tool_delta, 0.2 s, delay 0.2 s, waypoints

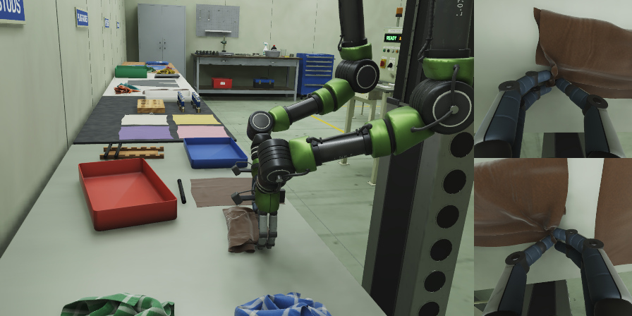R 84 477 1102, 0 100 0, -10 0 99, 0, tips 0 -6 146, 12 9 147, -12 9 147. L 84 478 909, 0 100 0, -11 0 99, 7, tips 0 13 145, 12 -12 146, -12 -9 147. Base. Camera 1316, 1 29 96, 100 -4 0

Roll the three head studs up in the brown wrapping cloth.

R500500500501500500501t500504500i500491500m500492500 L500501499499500500493t500494500i500507500m500508499 B500500500
